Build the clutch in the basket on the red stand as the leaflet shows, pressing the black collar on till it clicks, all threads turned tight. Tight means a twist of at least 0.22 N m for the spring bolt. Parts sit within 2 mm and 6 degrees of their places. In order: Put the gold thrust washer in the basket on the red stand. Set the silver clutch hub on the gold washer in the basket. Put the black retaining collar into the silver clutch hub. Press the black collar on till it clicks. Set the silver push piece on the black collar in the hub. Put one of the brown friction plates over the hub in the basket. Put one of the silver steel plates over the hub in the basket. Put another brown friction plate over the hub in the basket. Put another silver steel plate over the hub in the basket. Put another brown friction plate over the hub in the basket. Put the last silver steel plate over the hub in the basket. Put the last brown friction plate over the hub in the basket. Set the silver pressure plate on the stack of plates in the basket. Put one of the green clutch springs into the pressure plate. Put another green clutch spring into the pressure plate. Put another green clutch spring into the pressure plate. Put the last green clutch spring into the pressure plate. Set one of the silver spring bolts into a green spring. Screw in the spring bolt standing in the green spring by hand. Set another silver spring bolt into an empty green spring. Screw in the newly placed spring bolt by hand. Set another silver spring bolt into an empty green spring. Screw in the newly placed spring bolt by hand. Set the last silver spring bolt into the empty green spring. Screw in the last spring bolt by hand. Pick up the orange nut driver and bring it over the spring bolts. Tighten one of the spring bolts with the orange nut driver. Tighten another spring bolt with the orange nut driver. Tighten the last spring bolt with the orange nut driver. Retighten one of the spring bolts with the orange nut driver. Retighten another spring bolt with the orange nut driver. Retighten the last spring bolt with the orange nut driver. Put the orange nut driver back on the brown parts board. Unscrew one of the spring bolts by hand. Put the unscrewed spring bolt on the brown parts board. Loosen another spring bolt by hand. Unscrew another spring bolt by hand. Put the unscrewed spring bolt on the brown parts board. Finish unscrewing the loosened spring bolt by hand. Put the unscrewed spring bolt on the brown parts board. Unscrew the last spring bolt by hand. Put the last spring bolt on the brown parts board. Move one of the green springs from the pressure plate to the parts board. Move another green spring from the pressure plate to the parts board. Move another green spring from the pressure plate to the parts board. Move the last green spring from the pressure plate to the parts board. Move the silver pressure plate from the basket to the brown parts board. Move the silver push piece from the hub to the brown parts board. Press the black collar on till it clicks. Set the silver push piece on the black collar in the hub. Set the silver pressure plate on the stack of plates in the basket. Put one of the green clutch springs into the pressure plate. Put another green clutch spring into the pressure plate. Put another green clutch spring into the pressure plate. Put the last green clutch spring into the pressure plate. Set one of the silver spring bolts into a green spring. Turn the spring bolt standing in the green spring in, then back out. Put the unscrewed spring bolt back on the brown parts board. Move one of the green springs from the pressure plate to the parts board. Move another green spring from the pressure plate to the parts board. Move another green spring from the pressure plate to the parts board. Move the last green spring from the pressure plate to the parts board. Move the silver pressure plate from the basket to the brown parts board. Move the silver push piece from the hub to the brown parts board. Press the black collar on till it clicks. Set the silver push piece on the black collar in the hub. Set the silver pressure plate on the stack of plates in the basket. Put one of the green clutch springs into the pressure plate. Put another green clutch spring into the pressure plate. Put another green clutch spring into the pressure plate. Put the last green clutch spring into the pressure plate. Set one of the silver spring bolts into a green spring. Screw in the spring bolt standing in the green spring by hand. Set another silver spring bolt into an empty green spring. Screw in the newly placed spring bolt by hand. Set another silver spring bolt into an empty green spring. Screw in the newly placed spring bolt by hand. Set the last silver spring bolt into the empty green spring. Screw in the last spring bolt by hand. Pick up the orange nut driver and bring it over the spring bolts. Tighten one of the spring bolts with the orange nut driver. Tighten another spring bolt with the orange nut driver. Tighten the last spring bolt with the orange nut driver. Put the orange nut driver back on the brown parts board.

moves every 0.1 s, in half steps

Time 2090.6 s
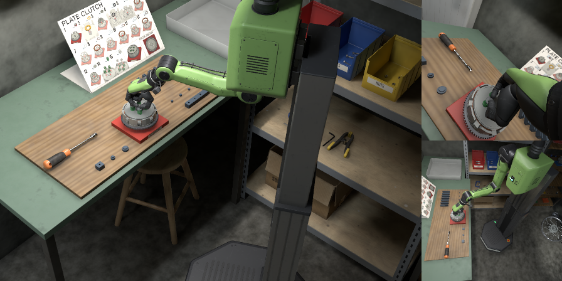C543 R451833652500600500407500536000t518534606i519555608m506543572r490540564e547790631

Rt501506498i501494497m500500497r500500497
Rt501506497i501493496m500500497
Rm500500497r500500497
Ri501494497m500500497r500501497
Rt500503498i501496498m500500497
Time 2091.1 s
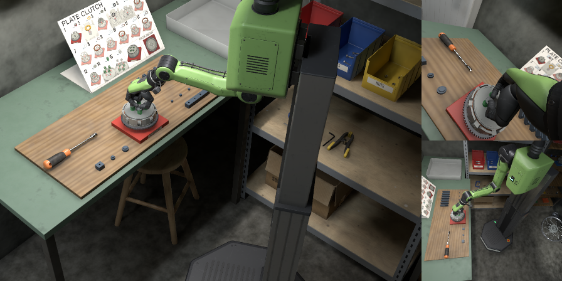C543 R451833652500600500407500536000t518534606i519555608m506544568r490541560e547790631

Rt500503499
Rm500501499r500501500
Rm500501500
Rm500500501
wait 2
Rt500501499i500498499
Rt500500499i500499500m500500499
Rt500499500i501500500
Rt500500501i501500500
Rt500501500i500500499
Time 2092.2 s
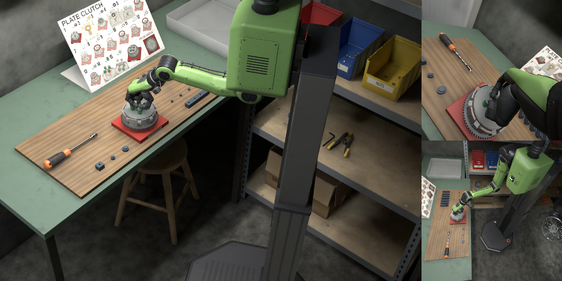C543 R451833652500600500407500536001t518534607i520555608m506544566r490542559e547790631

Rt500502500i499500500
hold
Rt500502500
hold
Rt500503499i500497499m500500508r500498507
Ri501497498m500500506r500499504
Rm500500502r500500501
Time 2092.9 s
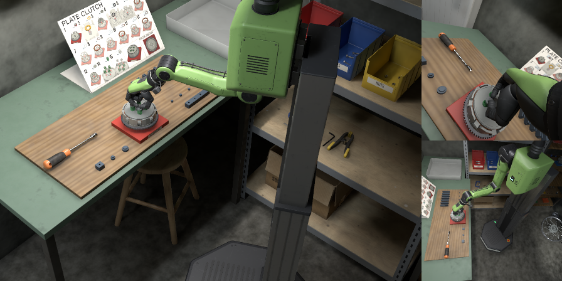C543 R451833652500600500407500536000t517535607i519555608m507543571r490540563e547790631

hold
Rt500503498m500500497r500500498
Rr500500498
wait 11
Rm500500501r500500501
Rt500498500i500504500m500500503r500500502
Ri500505500r500500503
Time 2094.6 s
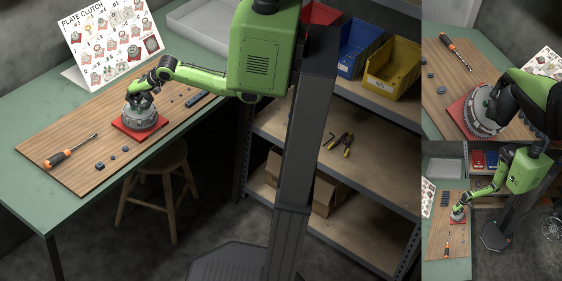C543 R451833652500600500407500536001t517534606i519557608m507543570r490541561e547790631

Rt501498500m500500503
Rt502498500i499502500m500500502r500500502
Rm500500502r500500502
Rt501500500i499499500m500501502
Rt500503499i500496499r500500502
Rt500507498i501492498
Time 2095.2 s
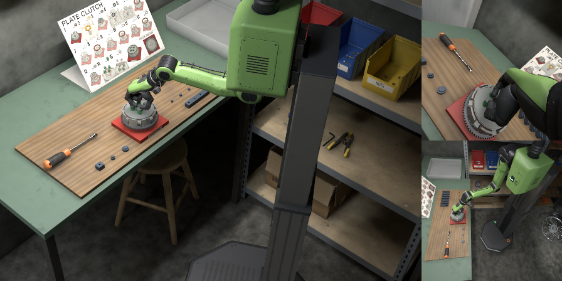C543 R451833652500600500407500536002t519534606i518558607m507544574r490541565e547790631

Rt500509497i502490497m500500501
Rt499508498i502492498
Rt498508497i501492497m500500501
Ri501492496r500500501
Rt499508496
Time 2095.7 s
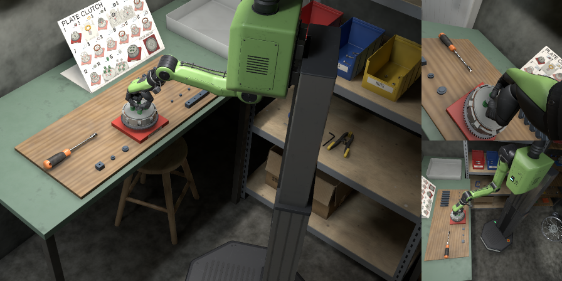C543 R451833652500600500407500536000t517535607i519555608m507544575r490541566e547790631

Rt498509496i502492496m500500501
Ri502492496
Rt498510496
Rt499510496i501492496
Ri499491496
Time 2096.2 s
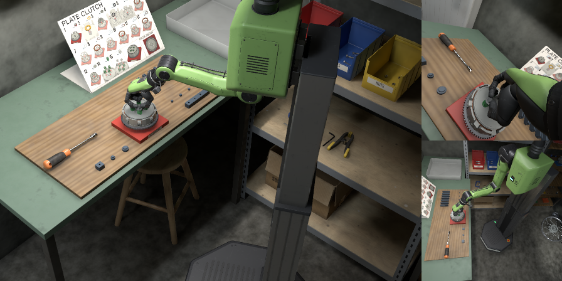C543 R451833652500600500407500536000t513536607i525554609m507544575r490541566e546790631

Rt496501499i502499499
Rt495499499i503502499
Ri503503500
Rt500497500i501504500
Rt505497500i496505500
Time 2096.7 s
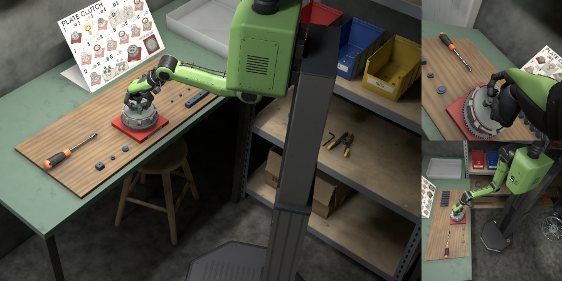C543 R451833652500600500407500536000t509535606i527557608m507544575r490541566e547790631

Rt509497500i491504500
Rt510498500i492503500
Rt506500500i495498500
Rt502504499i499494499
Rt500508497i501490497
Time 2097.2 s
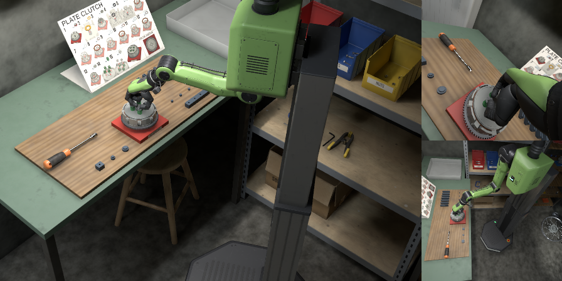C543 R451833652500600500407500536001t519534606i519556608m507544575r490541566e547790631

Rt499508497i502490496
Rt498508497
hold
Rt498509496
Rt498509496i502492496
hold
Rt498510496i502491496
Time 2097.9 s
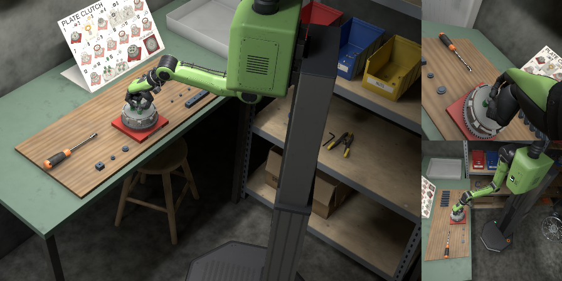C543 R451833652500600500407500536000t516535607i521555608m507544575r490541566e547790631

hold
Rt499511496i499491496
Rt497502499i501498499
Rt496500499i503501499
Rt495498499i503503499
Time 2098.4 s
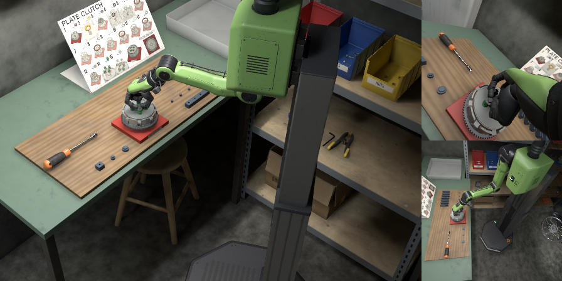C543 R451833652500600500407500536000t510537607i526553608m507544575r490541566e547790631

Rt498497500
Rt503497500i497504500
Rt508497500i493504501
Rt510497500i491503501
Rt508499500i494501500
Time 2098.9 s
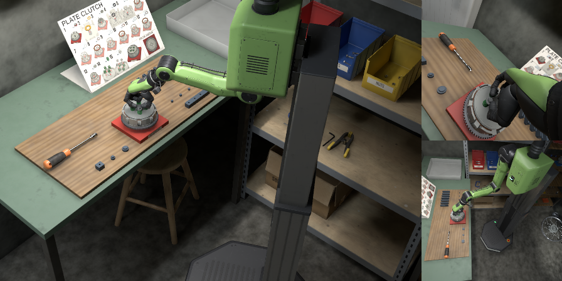C543 R451833652500600500407500536004t515533606i521560609m507544575r490541566e547790631

Rt504503499i498496499
Rt501507498i501491497
Rt500509497i502489497
Rt498508497i501492497
hold
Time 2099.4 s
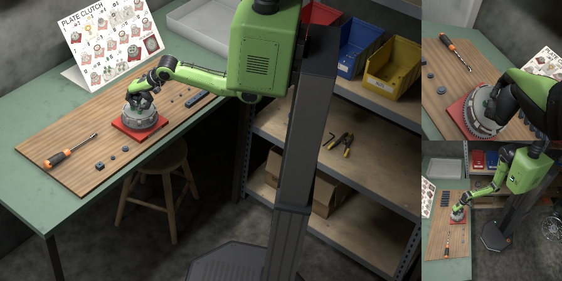C543 R451833652500600500407500536000t519534607i519555609m507544575r490541566e547790631

Rt498509496
Rt498509496i502492496
Rt498509496i503492496
Rt498510496
Rt498510496i501491496
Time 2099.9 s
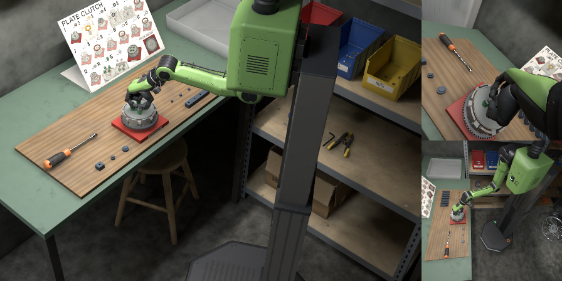C543 R451833652500600500407500536000t516535607i522555609m507544575r490541566e547790631

Rt499511496
hold
Rt497501499i503499499
Rt495498499i504502499
hold
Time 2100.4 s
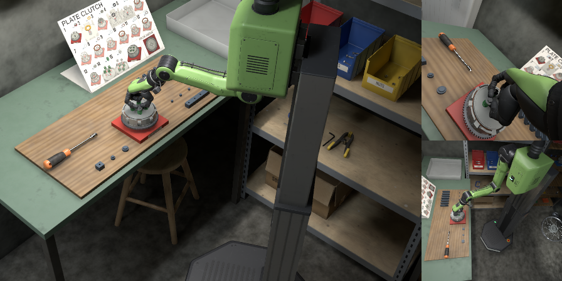C543 R451833652500600500407500536000t510537607i526554608m507544575r490541566e547790631

Rt500497500i500504500
Rt506497500i495504500
Rt511497500i492504500
Ri493502500
Rt505501499i496498499
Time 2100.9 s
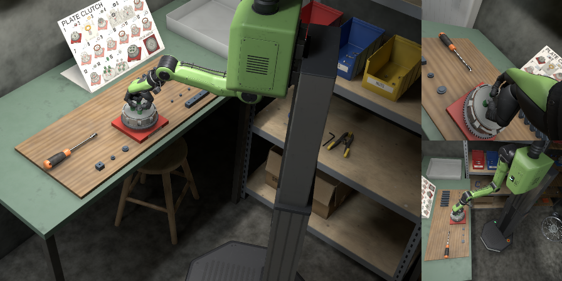C543 R451833652500600500407500536004t518532607i520560608m507544575r490541566e547790631

Rt502506498i500493498
Rt501509497i502490497
Rt499508497i502491497
Rt498508497i501492497
hold
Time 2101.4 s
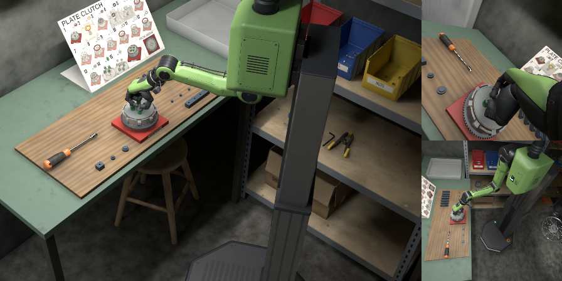C543 R451833652500600500407500536000t519535607i520556608m507544575r490541566e547790631

Rt498509496i501492496
Rt498509496
Rt498510496i502491496
Rt498510496
Rt499510496i501491496
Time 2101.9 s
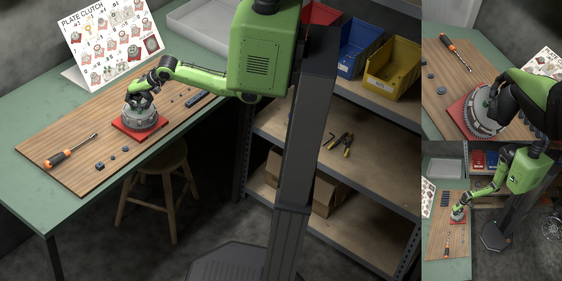C543 R451833652500600500407500536000t514536607i522554609m507544575r490541566e546790631

Rt500510496
Rt496502499i502499499
Rt495499499i503502499
Rt495498499i503503500
Rt499497499i502504500
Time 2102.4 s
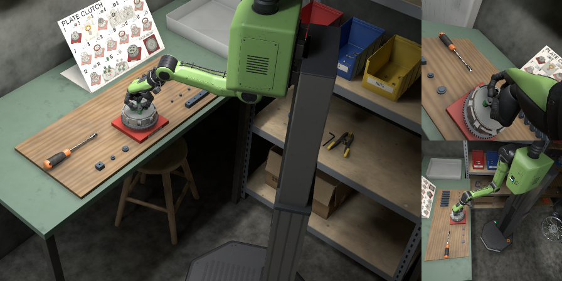C543 R451833652500600500407500536000t508536606i527555608m507544575r490541566e547790631

Rt505497500i497504500
Rt509497500i492504500
Rt510498500i491503500
Rt507500500i495500500
Rt503504499i499495499
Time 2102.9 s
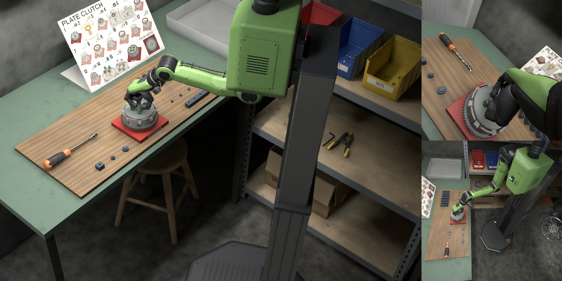C543 R451833652500600500407500536004t519533606i519560608m507544575r490541566e547790631

Rt501508498i501490498
Rt500509497i501490497
Rt498508497i501492497
hold
Rt498508496
Rt497509496i502492495
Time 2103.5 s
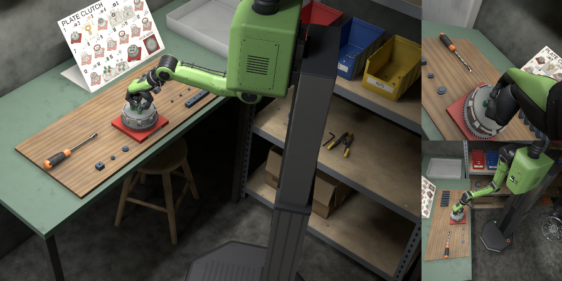C543 R451833652500600500407500536000t518535607i519556609m507544575r490541566e547790631

hold
Rt498510496i503491496
Rt499510496
Rt500510496
Ri497492496
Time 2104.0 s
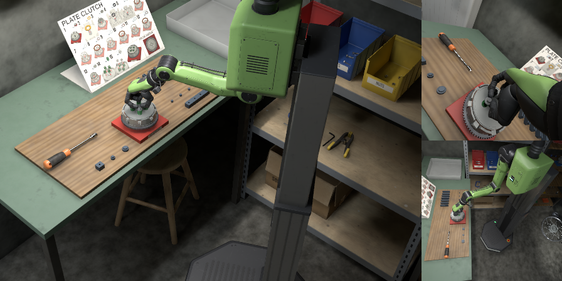C543 R451833652500600500407500536000t512537607i525553608m507544575r490541566e546790631

Rt497499500i501501500
Rt496497500i503503500
Rt498496500
Rt502496500i500504500
Rt508497499i494505499
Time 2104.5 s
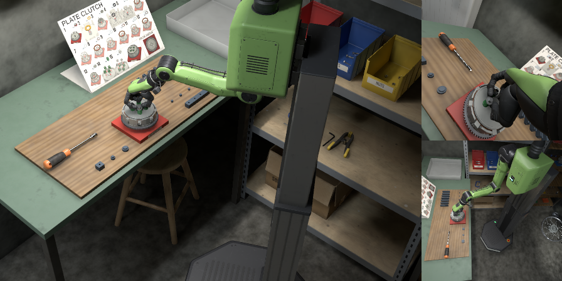C543 R451833652500600500407500536001t509535607i527556608m507544575r490541566e547790631

Rt510497500i491504500
Rt508499500i493501500
Rt504502499i497496499
Rt501507498i500492498
Rt500509497i501490497
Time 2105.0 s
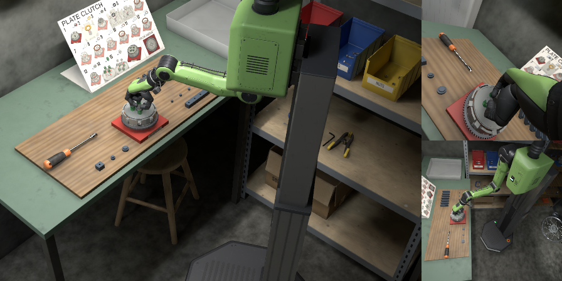C543 R451833652500600500407500536001t519534606i519556607m507544575r490541566e547790631

Rt499508497i502492497
Rt498508497
hold
Rt498508496i501492496
Rt498509496
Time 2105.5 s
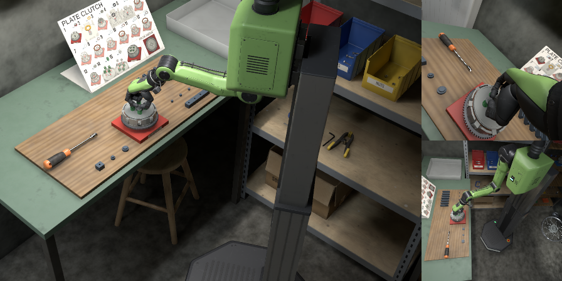C543 R451833652500600500407500536000t518535607i520555608m507544575r490541566e547790631

Rt498509496
Rt498510496i501491496
Rt498510496
hold
Rt496501499i501499499
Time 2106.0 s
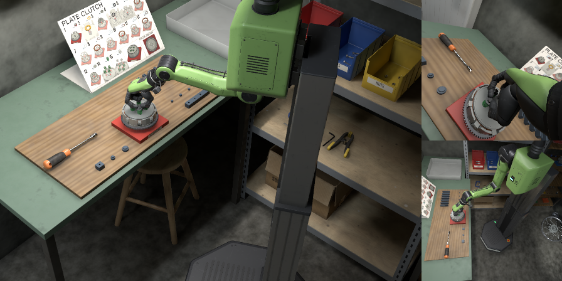C543 R451833652500600500407500536000t513536607i525553608m507544575r490541566e547790631

Rt495499499i502502500
Ri503504500
Rt500497500i501505500
Rt505497500i496505500
Rt509497500i491504500
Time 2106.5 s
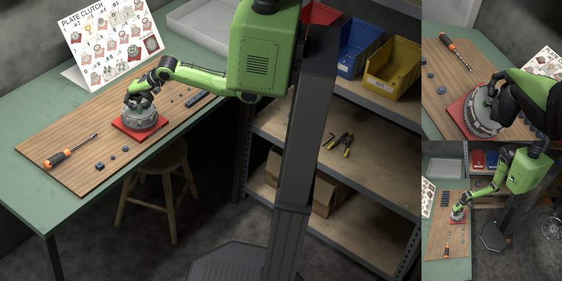C543 R451833652500600500407500536002t510534606i526558608m507544575r490541566e547790631

Rt510498500i492502500
Rt506500499i495498499
Rt502504498i499493498
Rt500508497i501490497
Rt499508498i502491497
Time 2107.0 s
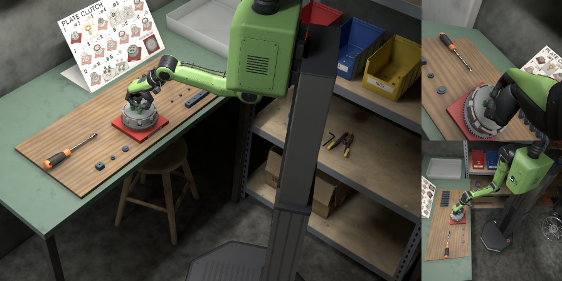C543 R451833652500600500407500536001t519534606i519556607m507544575r490541566e547790631

Rt498508498
Ri501492496
Rt498509496i501492496
Ri502492496
Rt498510496
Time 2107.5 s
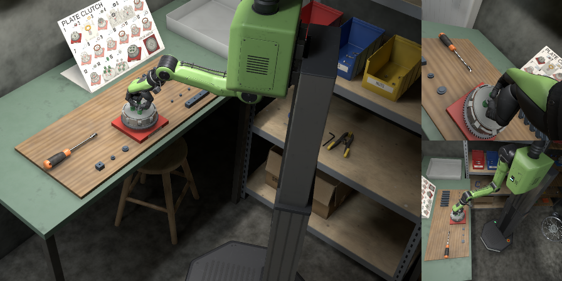C543 R451833652500600500407500536000t517535607i520555608m507544575r490541566e547790631

Ri502491496
Rt499511496
hold
Rt498502500i502498500
Rt496499500i502501500
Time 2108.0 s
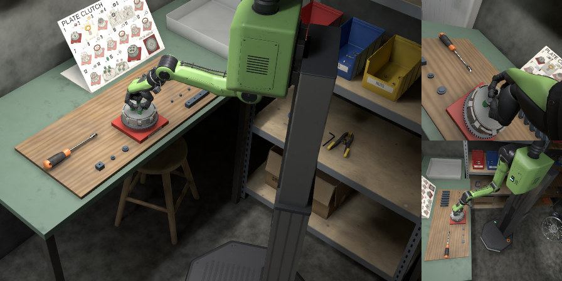C543 R451833652500600500407500536000t512537607i525553609m507544575r490541566e547790631

Rt495498499i503503499
Rt498497499
Rt503497499i498504500
Rt509497500i493504501
Rt511497500i491504500
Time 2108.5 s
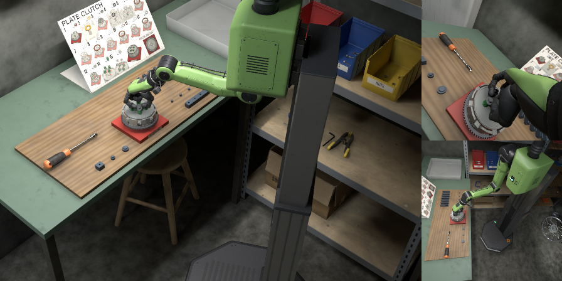C543 R451833652500600500407500536002t512534606i524558608m507544575r490541566e547790631

Rt508499500i494501500
Rt504503499i498496499
Rt501508498i501491498
Rt500510498i502489497
Rt498508498i501492497
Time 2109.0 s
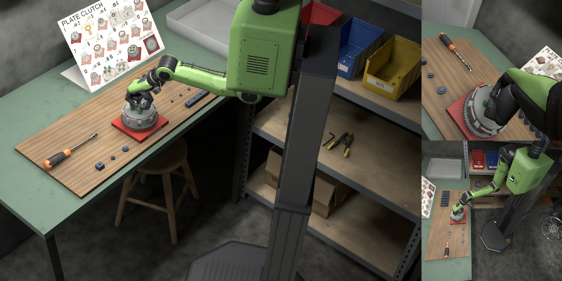C543 R451833652500600500407500536000t520535607i519556608m507544575r490541566e547790631

hold
Rt497508496
Ri502492495
Rt497509496
Rt498510496i502491496
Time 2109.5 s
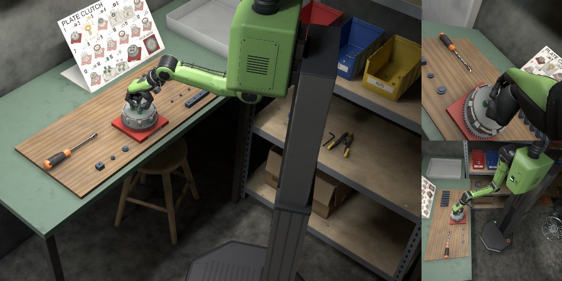C543 R451833652500600500407500536000t516535607i521556608m507544575r490541566e547790631

Rt498510496i501491496
Rt500510496
Ri499491496
Rt497501499i503499499
Rt496498499i504502499
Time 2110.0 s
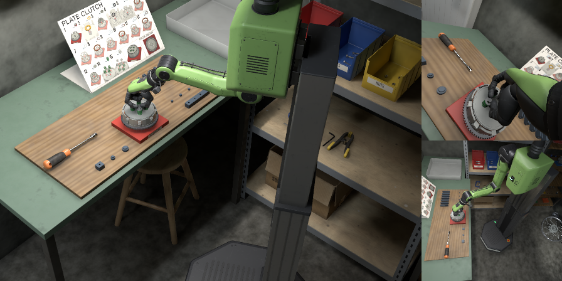C543 R451833652500600500407500536000t511537607i525553609m507544575r490541566e546790631

Ri503504499
Rt501496500i500505500
Rt506497500i495505500
Rt510497500i491504501
Rt509498499i493501500
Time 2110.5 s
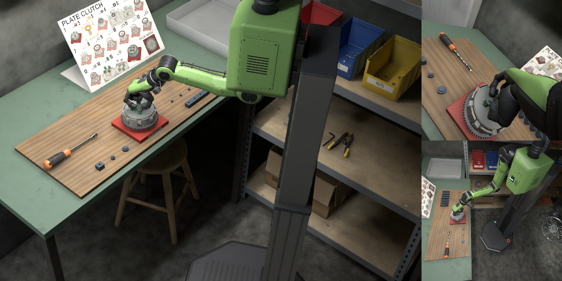C543 R451833652500600500407500536004t514533606i522560608m507544575r490541566e547790631

Rt505501499i496497499
Rt502505499i500492498
Rt500509498i501490497
Rt498508498i501491497
Rt498508497
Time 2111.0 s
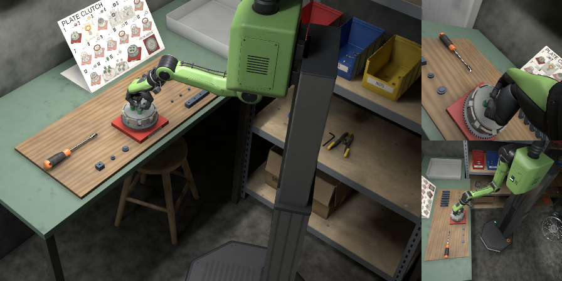C543 R451833652500600500407500536000t519534607i519555608m507544575r490541566e547790631

hold
Rt498508496i502492496
Rt498509496
Rt498510496i503492496
Rt498510496
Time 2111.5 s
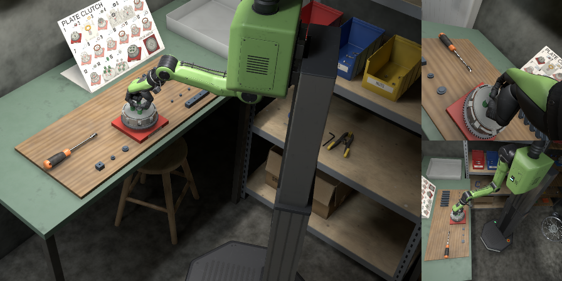C543 R451833652500600500407500536000t516535607i521555608m507544575r490541566e546790631

Rt498510496i501492496
Rt499510496i498491496
Rt496502499i501499500
Rt495499499i502502500
Rt495498499i502504500
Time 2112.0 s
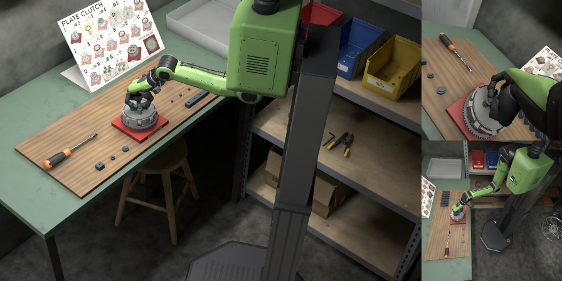C543 R451833652500600500407500536000t510537607i526553608m507544575r490541566e546790631

Rt499497500
Rt505497500i497504500
Rt510497500i493504500
Rt510498500i491503500
Rt507500500i495500500
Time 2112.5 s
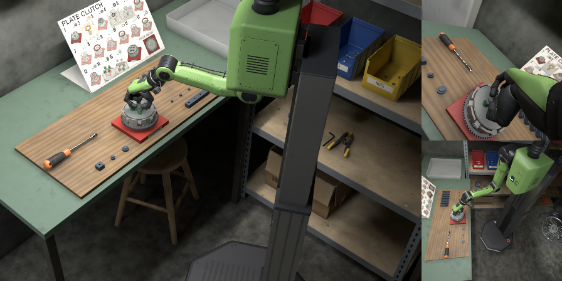C543 R451833652500600500407500536004t517533606i521560608m507544575r490541566e547790631

Rt503504499i499495499
Rt500508497i501491497
Rt500509497i501490497
Rt498508497i501492497
hold
Rt498509496i502492496
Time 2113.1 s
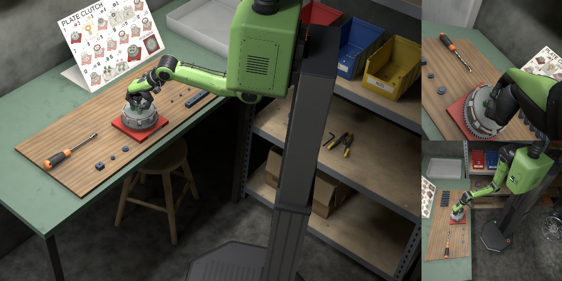C543 R451833652500600500407500536000t519535607i519556609m507544575r490541566e547790631

Rt497509496
hold
Rt498510496i502491496
hold
Rt499511496
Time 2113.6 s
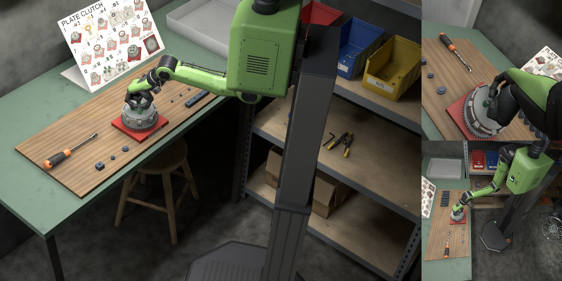C543 R451833652500600500407500536000t515535607i524555609m507544575r490541566e547790631

Ri498491495
Rt495501499i502500499
Rt494498499i502503499
Rt496497499i502504500
Rt502497500i499505500
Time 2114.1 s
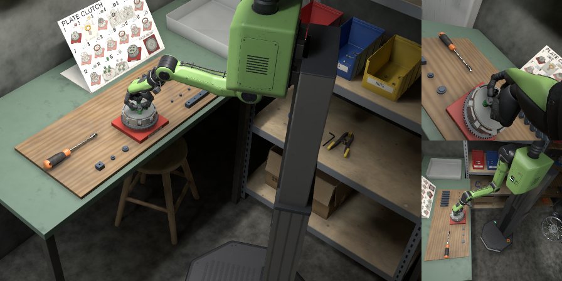C543 R451833652500600500407500536000t508536606i527556608m507544575r490541566e547790631

Rt508497500i494504500
Rt511497500i491504500
Rt508499500i493501500
Rt504502499i497497499
Rt501507498i500492498
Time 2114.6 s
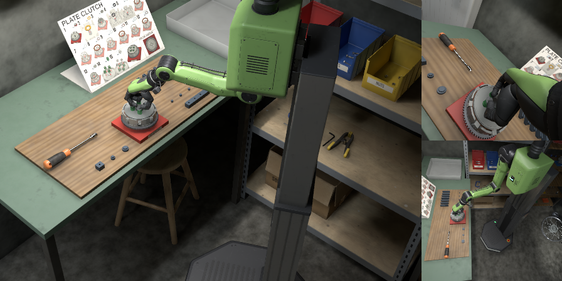C543 R451833652500600500407500536003t519533606i518559608m507544575r490541566e547790631

Rt500509497i501489497
Rt498508497
hold
Ri502492496
Rt498509496
